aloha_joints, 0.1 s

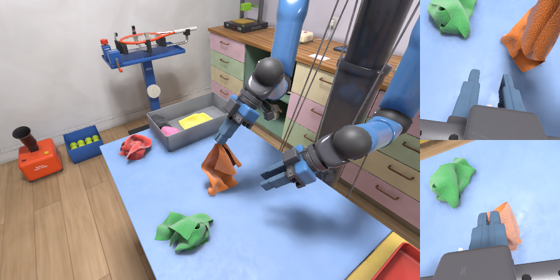R joints -34 11 115 -26 -94 35, 540 -25 200, 63 -11 -77, -18 -98 -1, 3. L joints 5 -8 119 35 -77 -46, 497 127 133, 54 -52 -66, -69 -72 0, 28. Torso joints 702. Base. Camera 850 402 607, -42 -66 -62, -83 56 -3
[0.089, -0.136, 2.073, 0.616, -1.344, -0.802, 0.29, -0.591, 0.193, 1.999, -0.456, -1.644, 0.607, 0.03, 0.702, 0.000, 0.000, 0.000]

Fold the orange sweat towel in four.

[0.089, -0.136, 2.074, 0.616, -1.344, -0.802, 0.29, -0.538, 0.184, 1.966, -0.424, -1.627, 0.603, 0.00, 0.702, 0.000, 0.000, 0.000]
